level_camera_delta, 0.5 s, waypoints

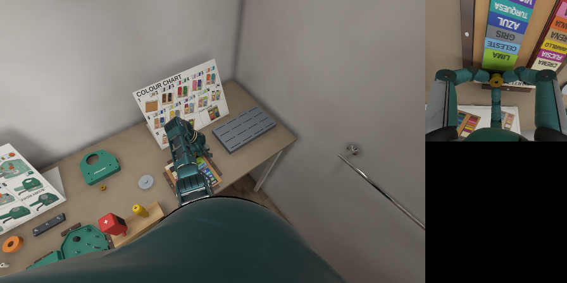R -89 797 430, -10 99 -3, -96 -10 -27, 28, tips 0 -22 136, 19 11 136, -19 11 136. Base. Head 9 57. Camera 831, 0 84 54, 100 0 0

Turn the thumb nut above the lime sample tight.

R501500497500366500500t500500499i500500500m501500499 B500500500 E499500
